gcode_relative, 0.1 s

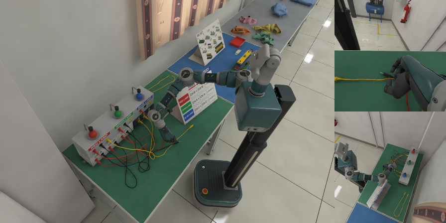R 436 -4 44, -39 -20 -90, -48 87 1, 10, tips 18 29 106, 17 66 108, 7 43 74, -10 41 66, -21 39 60. Base. Camera 498 803 1249, 0 -65 -76, -100 -5 5

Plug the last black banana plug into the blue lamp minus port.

G91 G1 X0.0 Y0.4 Z0.0 A0.0 B0.0 C0.0 S10.2
